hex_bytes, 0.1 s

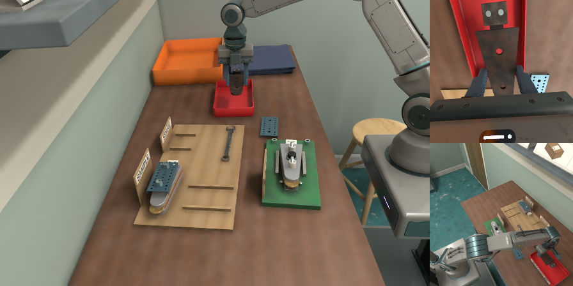R 38 507 1070, 0 100 -1, 100 0 -7, 49. Base. Camera 617, -4 58 82, 100 7 0

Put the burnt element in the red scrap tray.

8B47D985C80080080095A800800800
